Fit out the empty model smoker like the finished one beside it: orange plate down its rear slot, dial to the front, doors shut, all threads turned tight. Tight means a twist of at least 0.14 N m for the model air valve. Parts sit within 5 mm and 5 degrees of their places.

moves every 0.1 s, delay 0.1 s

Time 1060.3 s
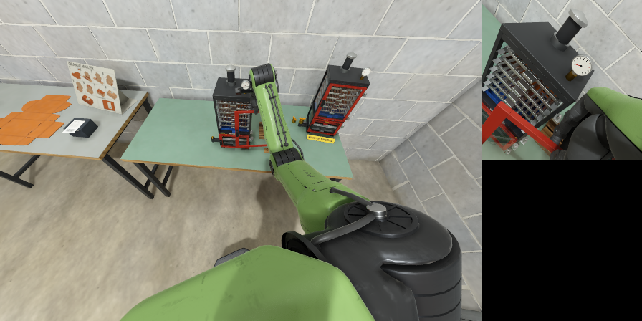C555 R511617401511599497490504599003t515535624i524553626m506553625r490537558e532604318 E478555

R452494500503483500500
R456493500504485500500
R464494499503488500500
R472495499503491500500
R482496499502494500500
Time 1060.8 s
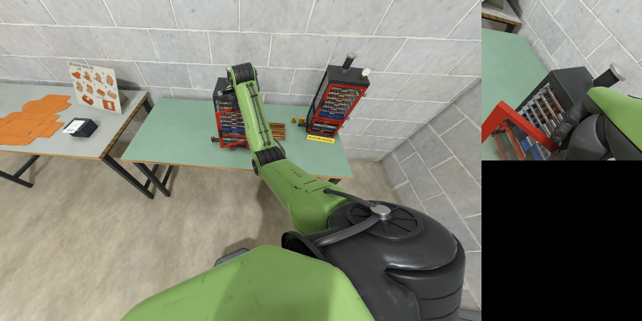C555 R490614401511599506463499593003t515535624i524553626m506553625r490537558e519602318 E478555

R489497499501496500500
R494498499
R497498499
hold
hold
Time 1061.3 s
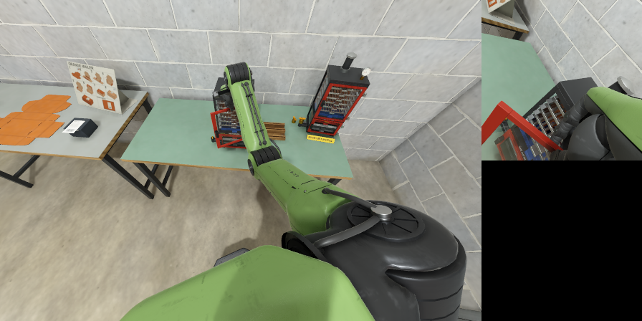C555 R486613401511599508459498591003t515535624i524553626m506553625r490537558e515601318 E478555

hold
hold
hold
hold
hold
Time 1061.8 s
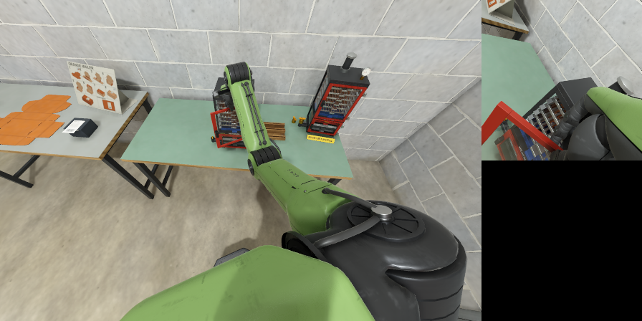C555 R486613401511599508459498591003t515535624i524553626m506553625r490537558e515601318 E478555

hold
hold
hold
hold
hold
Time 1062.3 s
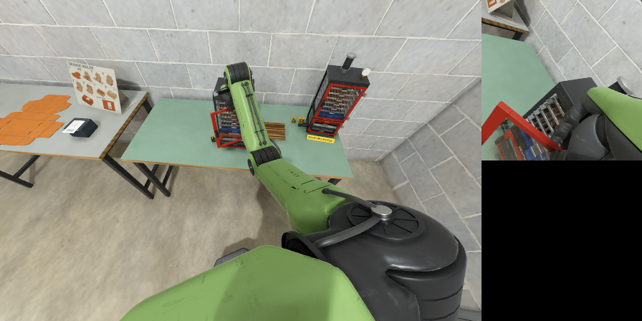C555 R486613401511599508459498591003t515535624i524553626m506553625r490537558e515601318 E478555

R500499502
R501499505500501500500
R501499509501502501500
R502500512501502501500
R502500515501503501500
